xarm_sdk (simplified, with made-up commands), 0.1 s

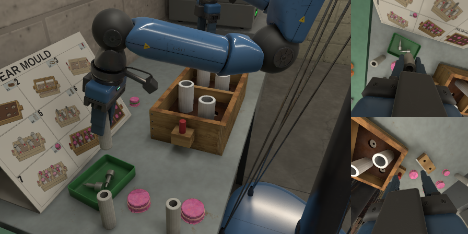R 419 -171 197, 3 1 -100, 71 -71 1, 59. L 481 422 173, 24 3 -97, 11 -99 -1, 30. Base. Camera 128 869 555, 30 -77 -55, -93 -37 0
right.set_servo_cartesian([418.8, -171.4, 197.4, 179.3, -1.8, 44.9])
right.set_gripper_position(536)
left.set_servo_cartesian([481.2, 422.4, 173.2, -179.6, -14.0, 6.0])
left.set_gripper_position(270)
base.move(0.0, 0.0, 0.0)

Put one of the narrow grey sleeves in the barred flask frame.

right.set_servo_cartesian([432.0, -222.1, 184.6, 179.7, -0.6, 38.9])
left.set_servo_cartesian([472.2, 373.5, 187.1, -179.7, -13.9, 5.2])
left.set_gripper_position(248)
base.move(0.0, 0.1, 0.0)
